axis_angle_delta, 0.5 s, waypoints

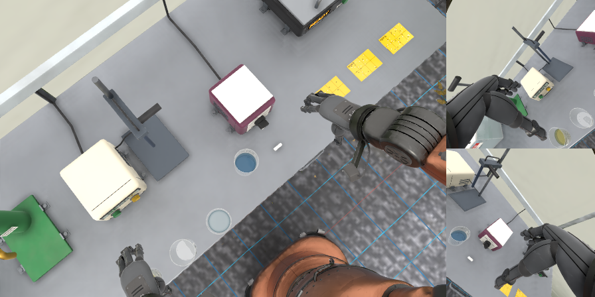R 522 -203 391, 0 0 -100, 100 0 0, 81, tips 13 -10 103, 18 89 104, 3 90 105, -11 90 102. L 523 237 402, 0 0 -100, -100 0 0, 81, tips 13 10 103, 18 -89 104, 3 -89 105, -11 -90 102. Camera 503 72 1074, 16 -13 -98, -65 -76 -1

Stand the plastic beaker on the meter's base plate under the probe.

right position: 0.0 0.0 -4.2
left position: 0.0 0.0 -4.3
